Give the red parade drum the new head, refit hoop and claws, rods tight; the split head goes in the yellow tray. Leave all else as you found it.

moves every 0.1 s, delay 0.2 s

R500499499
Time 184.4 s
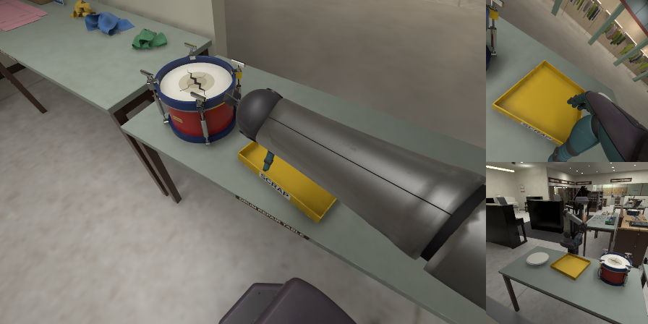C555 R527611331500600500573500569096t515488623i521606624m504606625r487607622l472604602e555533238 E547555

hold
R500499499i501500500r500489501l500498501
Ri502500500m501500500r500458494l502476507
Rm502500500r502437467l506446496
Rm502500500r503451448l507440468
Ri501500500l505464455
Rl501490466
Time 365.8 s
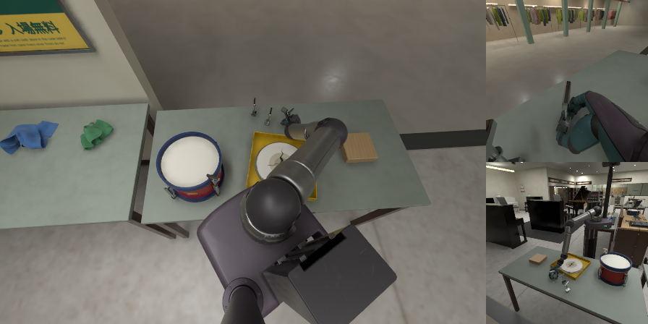C564 R564752438464579550582502557031t515524624i524569625m507569625r490543556l478542551e571643342 E467563

R499474498
R500475499
R500479499
R500485499
R500489499
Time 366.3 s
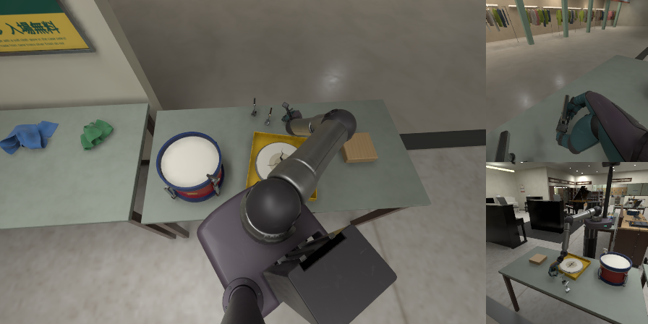C564 R564743438464579550582502557031t515524624i524569625m507569625r490543556l478542551e574633343 E467563

R500489499
R500485499
R500480499
R500482499
hold
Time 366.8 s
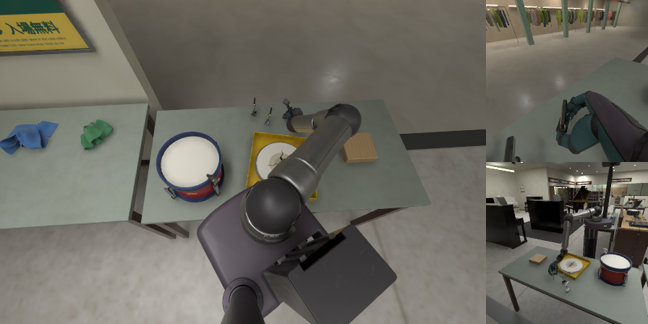C564 R564738437464579550582502557031t515524624i524569625m507569625r490543556l478542551e574628343 E467563

hold
hold
hold
R488479495500496500500
R475460490500491500500
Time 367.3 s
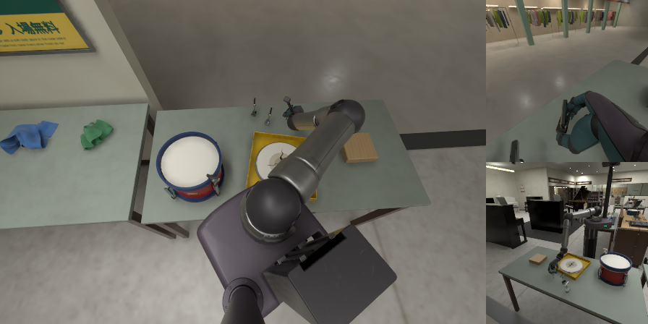C564 R564736437464579550582502557031t515524624i524569625m507569625r490543556l478542551e575626343 E467563

R466443487501488500500
R461439484500486500500e507445492
R458440484500485500500e505447490
R455445483500484500500
R447456480500481500500
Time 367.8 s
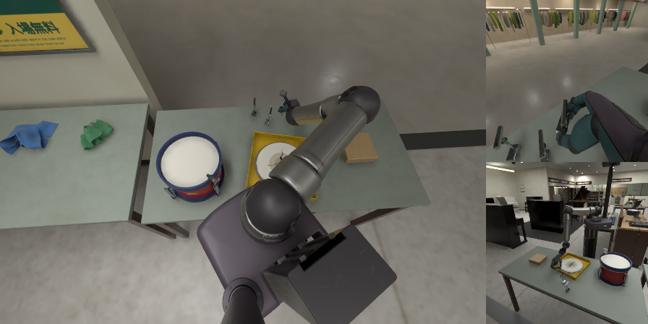C564 R551717433457579544573502568031t515524624i524569625m507569625r490543556l478542551e577608341 E467563

R440467478500479500500
R436477476500477500500
R433482475500476501500
R432484475500476501500
R431484475500476501500t503518496i499491498m499492497
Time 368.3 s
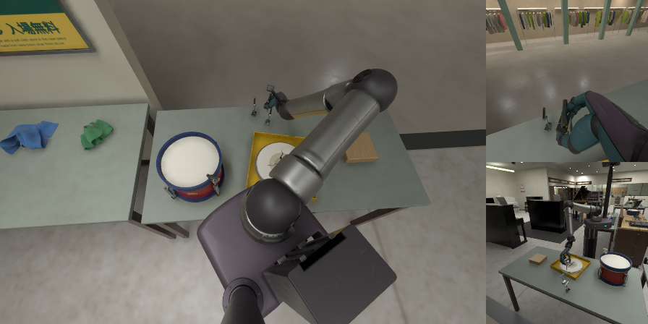C564 R528703424447579530551502586031t515524624i524569625m507569625r490543556l478542551e577596339 E467563

R431484475500476500500
R431484475501475500500
R432485475501475500500
R431485475500476501500
R431485475500476501500
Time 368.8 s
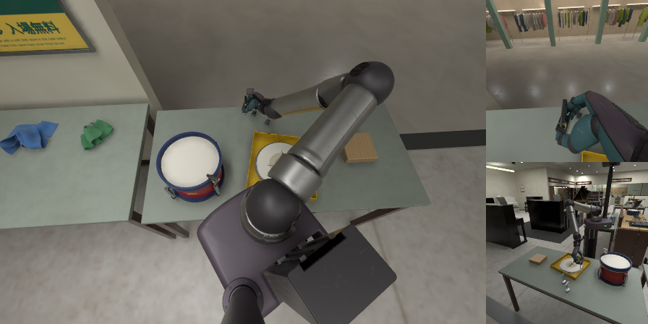C564 R500698414440579511519501598031t517524625i524569626m506569625r490543556l478542551e573593342 E467563

R431484475500476500500
R431484475500476500500
R431484475500476500500
R431484475500476500500t501517495
R431484475500476500500
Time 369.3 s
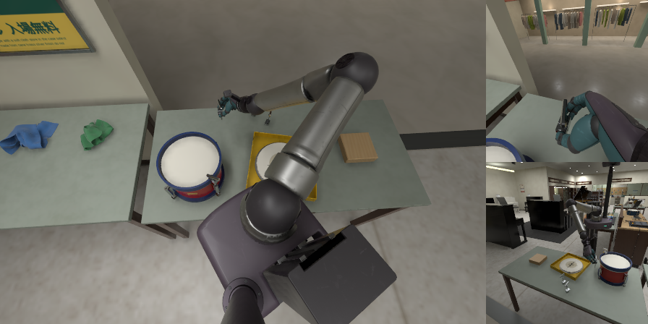C564 R472692404439579490486502599031t517524625i524569626m506569625r490543556l478542551e564592348 E467563

R430484475500476501500
R430485475500476501500
R430487475500476501500
R430490474500476500500
R429496474500476500500
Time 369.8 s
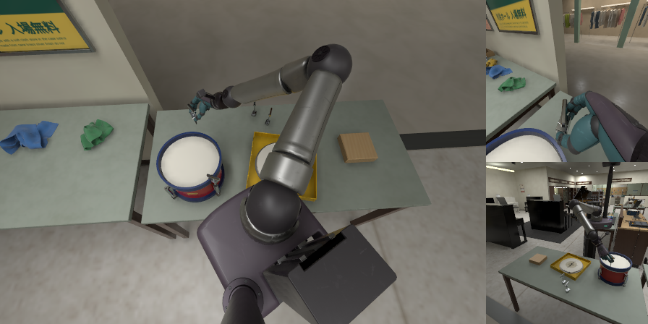C564 R445686394446579471454502589031t516524624i524569626m506569625r490543556l478542551e550593355 E467563

R430501475500476500500
R436512477501478500500
R445522480500482501500t500517496
R466532484500488501500
R485537488
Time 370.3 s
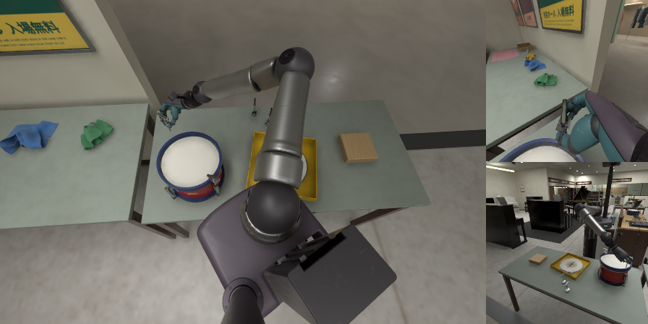C564 R419688384458579455429502570031t516524624i524569626m506569625r490543556l478542551e532603363 E467563

R501536490
R507531491501499500500
R507520494
R504510496
hold
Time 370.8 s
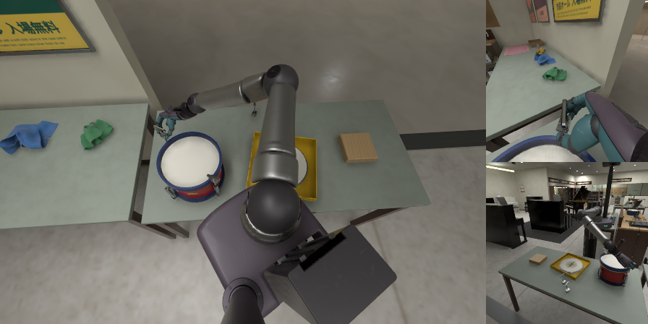C564 R416702380460579453425502566031t515524624i524569625m506569625r490543556l478542551e530615364 E467563

hold
hold
R502504499500501500500
R502509499
R503512499501501501500
R503512498502501502500
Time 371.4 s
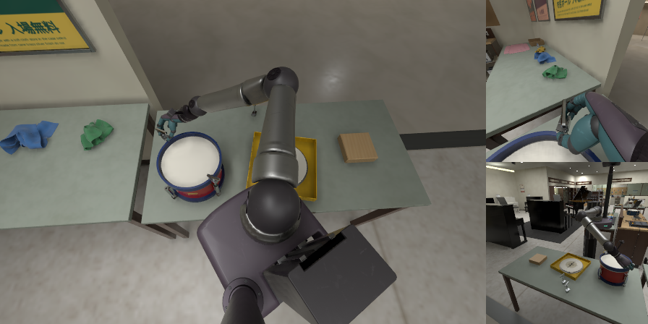C564 R416704380460579453425502566031t515524624i524569625m506569625r490543556l478542551e530617364 E467563

R503511498
R502511498
R501510499
R500509500500500499500
hold
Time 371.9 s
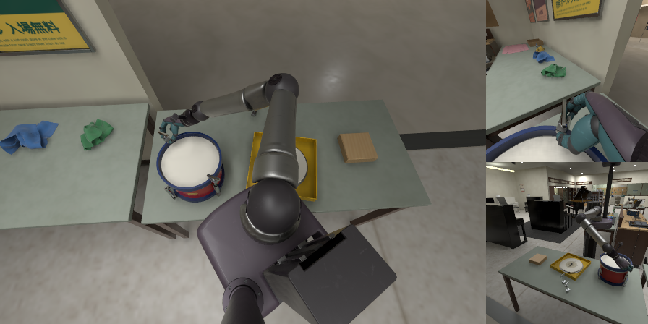C564 R417709379458579454426499567031t515524624i524569625m506569625r490543556l478542551e531622364 E467563

hold
hold
R501500499
hold
hold
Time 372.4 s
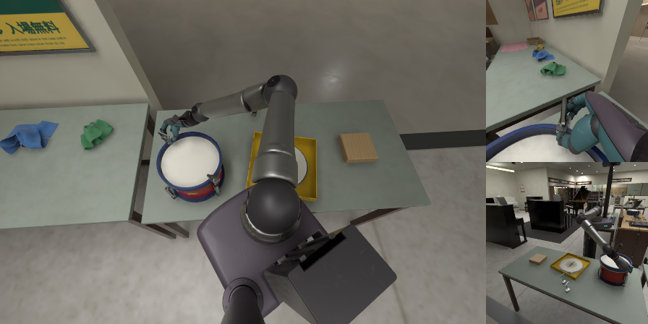C564 R417710380459579454426500567031t515524624i524569625m506569625r490543556l478542551e530623364 E467563

hold
Rt501513497i499493498m500494498
Rt500504499i500498499m500498499
Rt500499500i500501500m500501500
Rt500497500i500503500m500503500
Rt500495500i500505500m500505500
Rt500491500i500510500m500509500r500500503l500499504
Rt500494500i500507500m500507500r500499503l500499503
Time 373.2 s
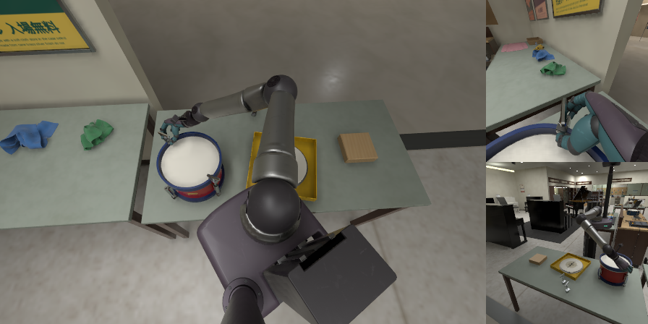C564 R417711380459579454426500567038t515520624i524572625m506573625r490543556l478542551e530623364 E467563

Rr500498507l501498505
Rr500499503l500500503
Rr500500502l500501503
Rr500500502l500500502
R503494502l501500502
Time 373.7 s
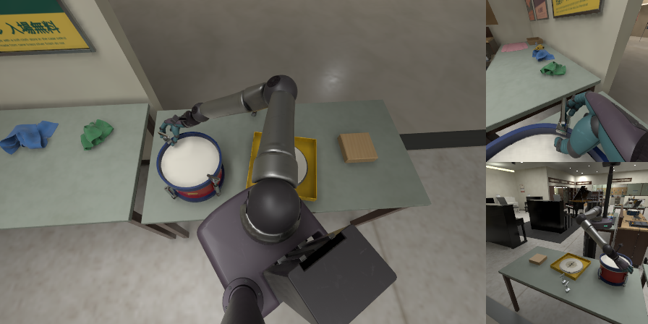C564 R417711379459579454426500567051t515514624i524579625m506580625r490541562l478541557e530623364 E467563

R506488506r500500502
R510476511502500498500r500500502l501500501
R513466514506499495500l500499501
R511461512511497491500
R506461507517493488500r500499501l500499501
R495469498521485488500
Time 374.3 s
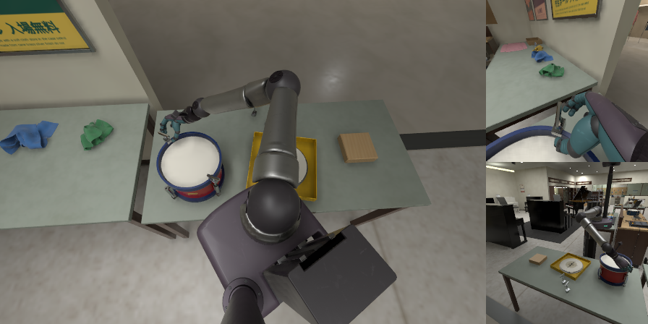C564 R420703383462582457425500567051t515514624i524579625m506580625r490541565l478540559e531611364 E467563

R485478490524477488500
R479487484524472488500
R476491481525469489500
R475492480525468489500
R477493481524469490500
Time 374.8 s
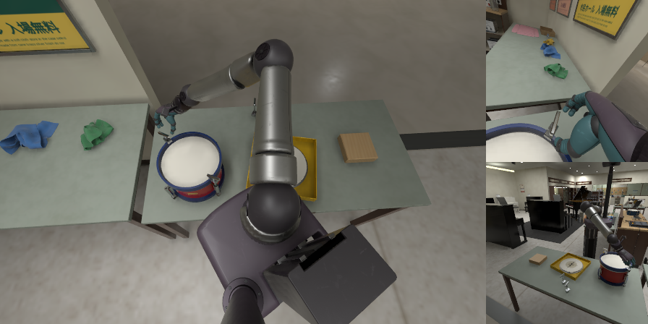C564 R418694382485596477411496545051t515514624i524579625m506580625r490540566l478539560e516592361 E467563

R484495485517477492500
R491497492
hold
hold
R501499499
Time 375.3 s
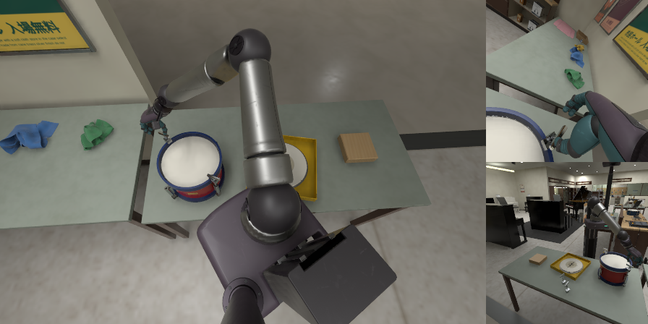C564 R411692378500600499401500513051t515514624i524579625m506580625r490540566l478539560e506586359 E467563

hold
hold
hold
R502499499
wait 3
R501504515
R501510528
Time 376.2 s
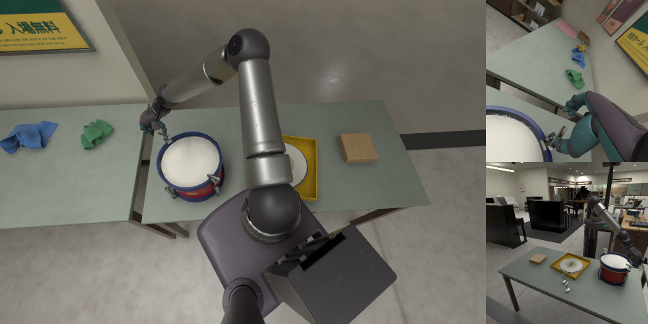C564 R411692377500600500401500512051t515514624i524579625m506580625r490540566l478539560e506586358 E467563

R501519528
R502524517
R506520501
R509513489501499500500
R506505476501497500500
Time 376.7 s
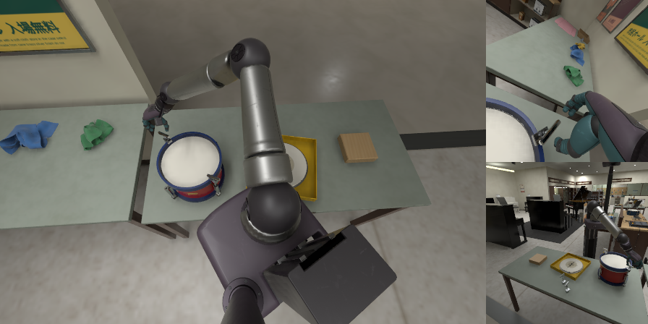C564 R411698385500600499401500512051t515514624i524579625m506580625r490540566l478539560e507596361 E467563

R497501467501494500500
R483500468500491500500
R471500475500490500500
R466500492500490500500
R468499508500490500500t503504500
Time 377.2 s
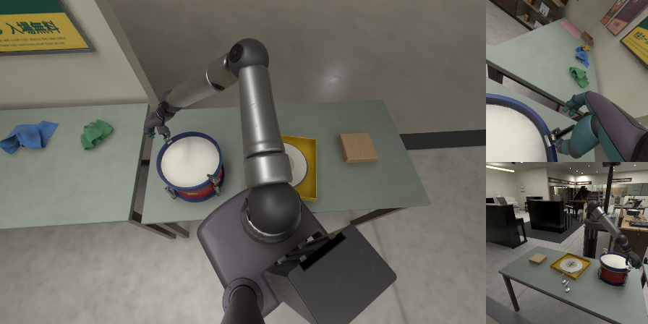C564 R410700376500600500400500505052t513512624i524579625m506580625r490540566l478539560e504595361 E467563

R480499523500490501500
R496499531500491501500t500506500
R515499529500491501500t498506500
R530499520500490500500
R537500503500490500500t496500500e535512506
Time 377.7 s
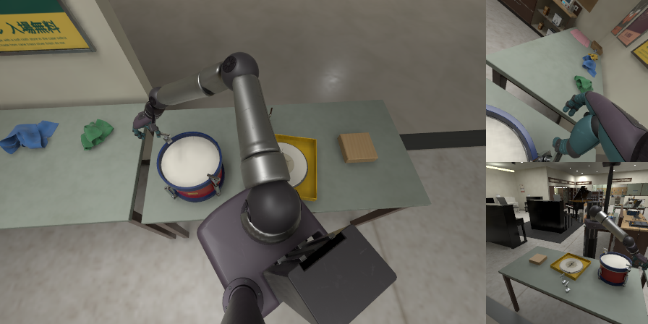C564 R401701381500600500400500492049t519515624i524579625m506580625r490540566l478539560e503607363 E467563

R536500486500490500500t496497500e534503504
R525500471500490500500t497494501
R509500462500490500500t500493501
R490500464500490500500t502493501
R475500472500490500500t504496500
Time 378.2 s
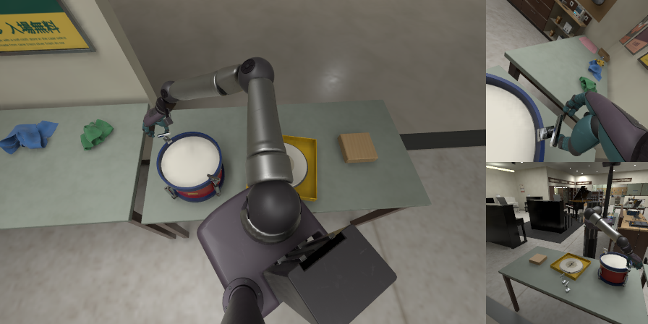C564 R412700379500600500402500478047t511518624i524579625m506580625r490540566l478539560e513607364 E467563

R467500489499490500500t506500500
R468499506499490500500
R479499521500490500500t503507500
R494499530500490500500t500509499
R513499529500490501500t497507499
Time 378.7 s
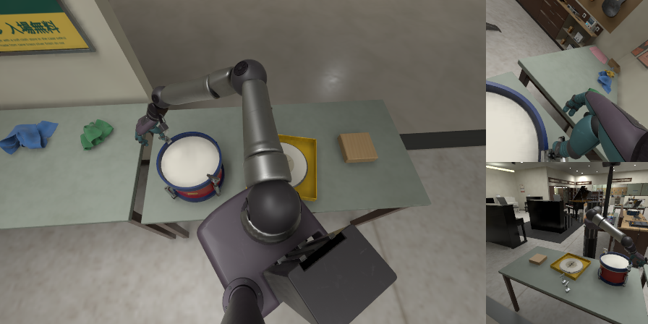C564 R403701373500600500406500465057t518508625i524579625m506580625r490540566l478539560e503613363 E467563

R528499522500490501500t495503499
R537500506500490501500t494499500
R537500490501490500500t495496501
R527500473500490500500t498494501e523496503
R512499463500490500500t501493501e513496501
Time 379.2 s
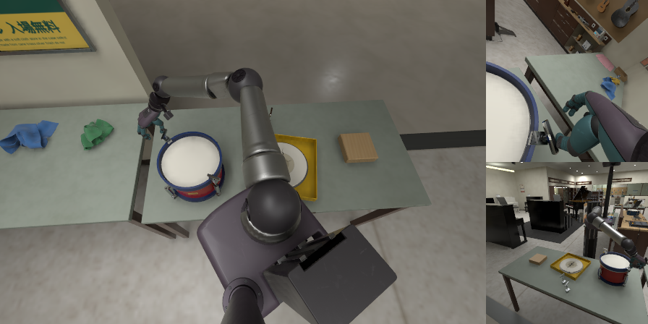C564 R409701381499600500412499452044t514521623i524579625m506580625r490540566l478539560e509616364 E467563

R493499464500490500500t504495501e494502500
R477499471500490500500t506498501
R468500488500490500500t506502500
R467500505499490500500t504505500
R478500521500491500500t501507500
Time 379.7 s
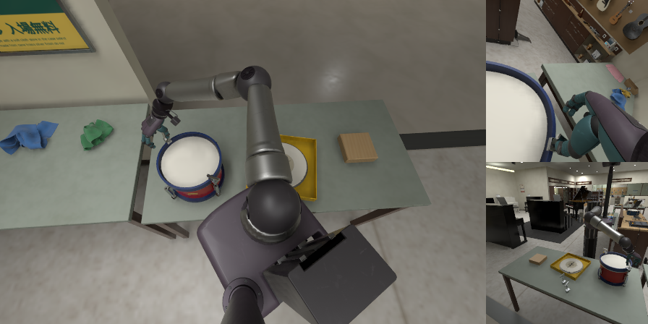C564 R410701369500600500420500440056t514508625i524579625m506580625r490540566l478539560e506617364 E467563

R492499531500491500500t498507500
R511499531500490500500t496505499
R527499524500490500500t495501499
R537499508500490500500t495498500
R539499493500490500500t496494500
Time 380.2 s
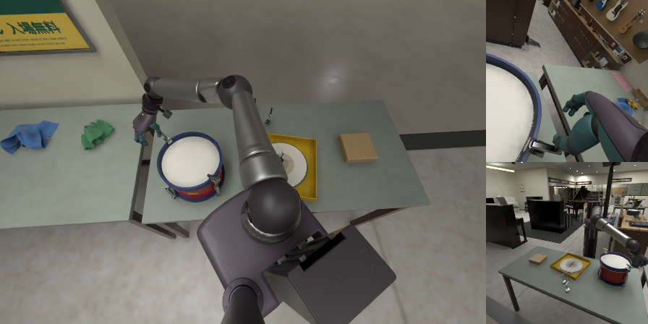C564 R405701377500600500428500430045t518520624i524579625m506580625r490540566l478539560e498622362 E467563

R530499476500490500500t499492501
R516500466500490500500t503492501e517497503
R496500464500490500500t505496501
R480500471500490500500t506500500
R470499488500490500500t505504500
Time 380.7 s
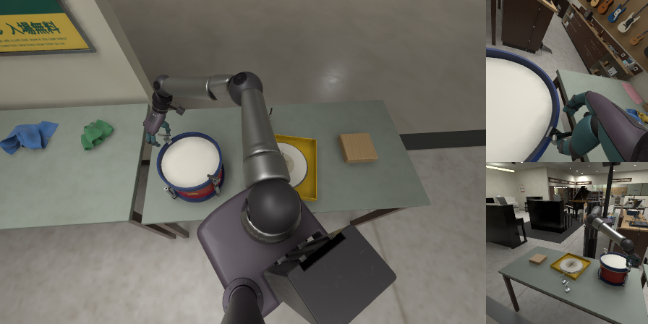C564 R415701371500600500439500421054t510510624i524579625m506580625r490540566l478539560e506620363 E467563

R468499504500490500500t503506500
R477499520500491500500t500508500
R490499531500491501500t497507500
R509499533t495504500
R524499528500496501500t495500500
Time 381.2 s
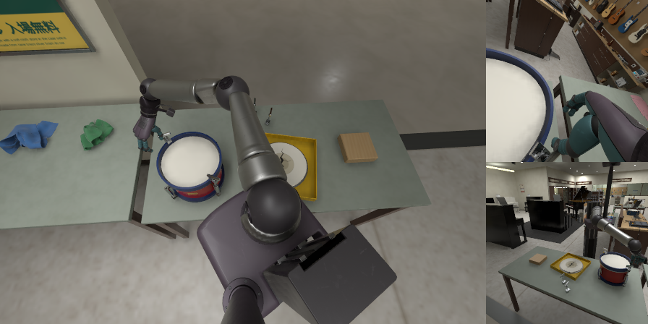C564 R406701370500600500450500413049t520515624i524579625m506580625r490540566l478539560e491623360 E467563

R530500515t496497500
R529500504t498498500
R522500499500497500500t501502500i499497500m500498500l501500499
R515500499500495499500t503507499i499495499m500496499r500500497l501500497
R509499501500495499500t505513498i499493499m500493499
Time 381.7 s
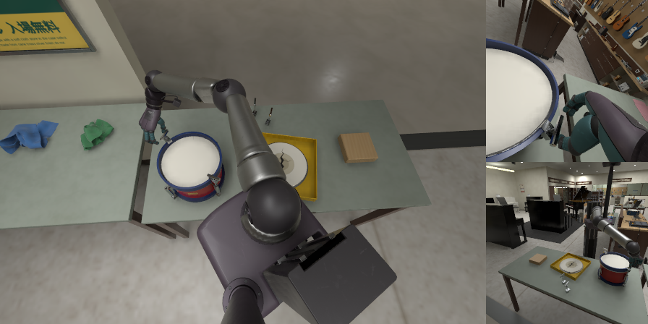C564 R413701377499600500455499411044t511520624i524579625m506580625r490540566l478539560e496622361 E467563

R506499503t505511498r500500497l501500497
R504499503500499500500t505511498i500496500m500496499r500500497l501501497
R504499503500502500500t504506499i500499500m500499500r500500497
R503498501500514500500t504506499i500499500m500499500r500500497l500500498e518500504
R501498500500527500500t504507499i500499500m500499500r500501497l500500498
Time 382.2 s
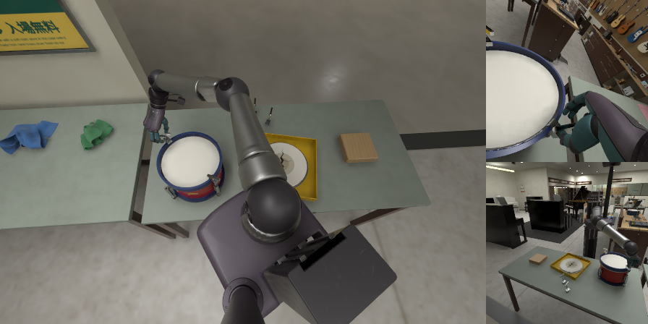C564 R416701378500600500459500409027t512530623i523571624m506572624r490540561l479539555e496623361 E467563

R501498500500540500500t504511498i500494500m500494499l500500498
R500498499500548500500t504511497i500493499m500493499r500501498l500501498
R499498497500552501500t503511497i500494499m500494499
R499498496500554501500t503507499r500501498l500501499
R498498497500555501500t504503500i500501501m500498500l500501499
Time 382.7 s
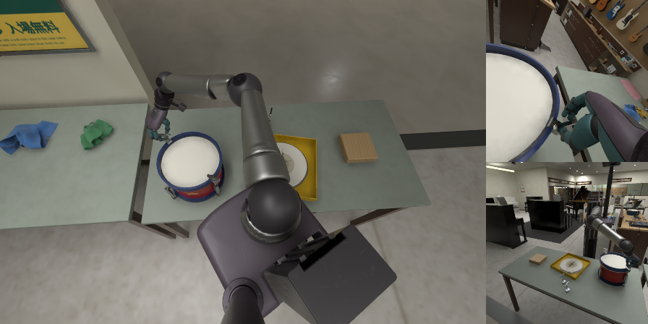C564 R416701379501600500425501434018t512534622i523565624m506568624r490541558l479540552e510618364 E467563

R498499497500555501500t506503500i500503501r499501499
R498499498500553501500t508502500i500503501m499499500r499502500
R498499498500548501500t510501500i500503500m498500500r500501502l500500501
R499499499500535502500t509499500i500501500m499498500r500500503l501499502
R500498501t510499501m499499500r500499503l501499503
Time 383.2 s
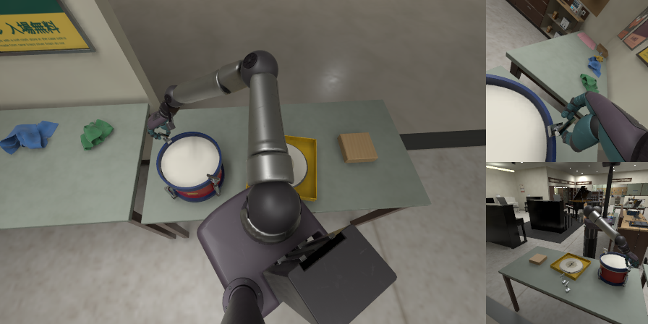C564 R415701378501600500400501500022t506530623i523566625m508569624r490543556l478541551e508594361 E467563

Rr500499503l501499503
Rt515502502m498499500
R502498502501503500500
Rt515501502
Rt515500502r500500501l500500501
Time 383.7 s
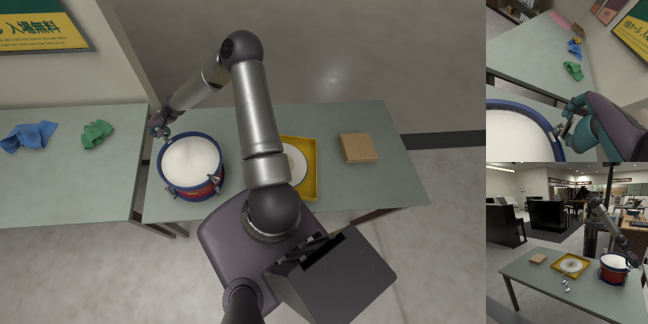C564 R415701378499600499403500522024t500529622i523567625m509569625r490541561l479540555e502587358 E467563

Rt515499502m497499500
R502499501500494499500t513499502i501501501m499499500r500499501l500500501
R503499501500480499500t512496502i501503501m499502500r500500502l500500502
R503497502500467500500t512492502i500506500m499504500r500500502
R504494502501460501500t511491501m497505500r500500502l500500502
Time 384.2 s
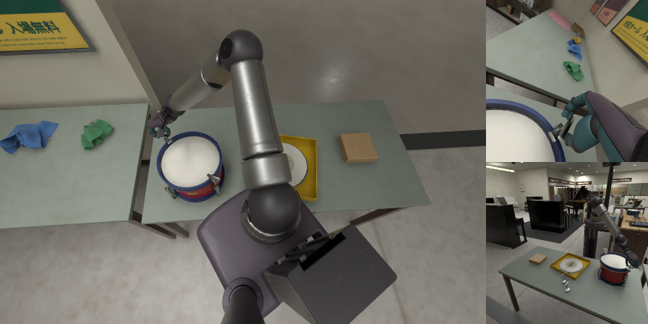C564 R415701378500600500402500519025t501529623i524568625m509569625r490541562l479540556e506590360 E467563

R504487502500465501500t511493501i500504500m497505500r500500502l500500502
R505476502500476501500t508496500m498502500
R515471505498492500500t503494500i500506500m500506500r500499501
R531472511496508500500t499495500r500499501l501499501e532484497
R548479518494520499500t498497500e544478494
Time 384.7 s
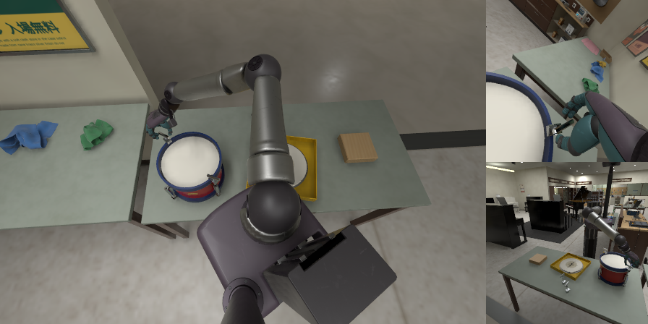C564 R416697379500600500403500475041t517518624i524574625m506575625r490541565l478540559e518606364 E467563

R560487523492528499500
R566497525491531500500
R569507525490533500500
R570514525490533501500
R571518525490533502500
